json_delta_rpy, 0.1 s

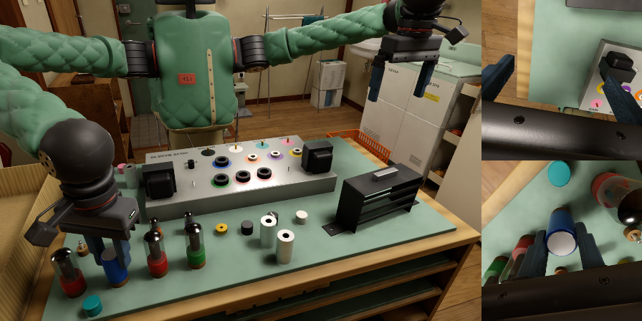R 913 -251 68, 0 0 -100, -41 -91 0, 33. L 767 371 260, 0 0 -100, 0 -100 0, 110. Base. Camera 1303 -129 470, -83 22 -51, 25 97 0

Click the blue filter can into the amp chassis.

{"right": {"position": {"x": 0.2, "y": -0.1, "z": 5.8}, "grip": 0.18}, "left": {"position": {"x": 3.6, "y": -10.8, "z": -3.1}, "rotation": {"roll": -0.1, "pitch": 0.0, "yaw": 0.0}, "grip": 0.64}}
